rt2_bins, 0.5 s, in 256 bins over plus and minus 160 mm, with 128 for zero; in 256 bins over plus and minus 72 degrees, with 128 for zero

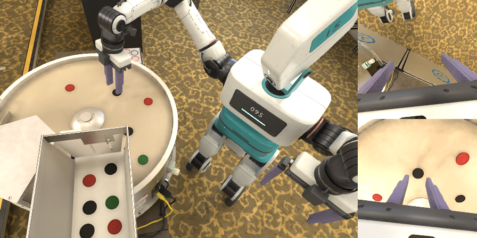R 406 -453 305, 15 -1 -99, 4 100 0, 46. L 368 209 398, 0 0 -100, 0 100 0, 128. Base. Camera 695 54 975, -45 -30 -84, -67 74 9

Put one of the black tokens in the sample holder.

0 129 128 112 128 128 128 164 128 128 128 128 128 128 0 128 128 128
